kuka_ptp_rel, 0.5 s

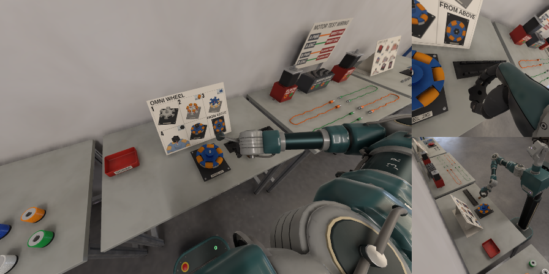R joints 93 86 -119 137 -147 80 -74, 381 -336 121, 0 0 -100, 73 -69 0, 36, tips 15 22 124, 24 73 125, 6 73 125, -10 41 57, -22 42 52. Torso joints 728. Base. Head -26 49. Camera 120 -39 646, 59 -28 -76, -43 -90 0

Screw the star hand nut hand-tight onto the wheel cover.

PTP_REL {A1 -0.85, A2 -16.87, A3 4.43, A4 -4.33, A5 4.18, A6 -1.02, A7 -2.75}
GRIP(21.0)
SET_ring({ring_x 0.4, ring_y 1.9, ring_z -0.6})
